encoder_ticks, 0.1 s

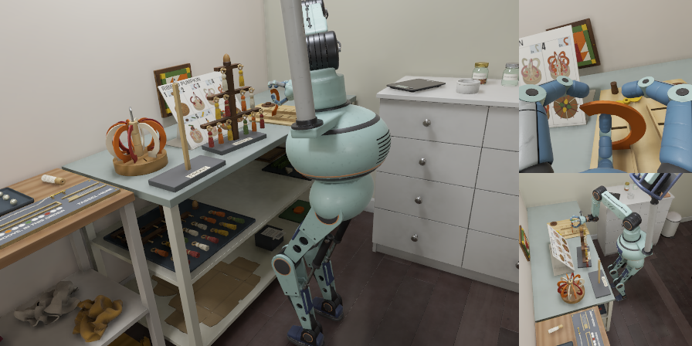R joints 62 64 100 116 89 -34, 433 -411 912, 100 6 -1, 4 -75 -66, 46, tips 0 -31 133, 27 15 133, -27 15 132. Torso joints 288. Base. Camera -587 1119 1283, 54 -74 -40, -82 -57 -7
2750,2777,3188,3363,3066,1656,46,0,-31,133,27,15,133,-27,15,132,288,0,0,2048

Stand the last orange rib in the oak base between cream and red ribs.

2752,2776,3190,3360,3067,1654,45,0,-31,133,27,15,132,-27,15,132,288,0,0,2048
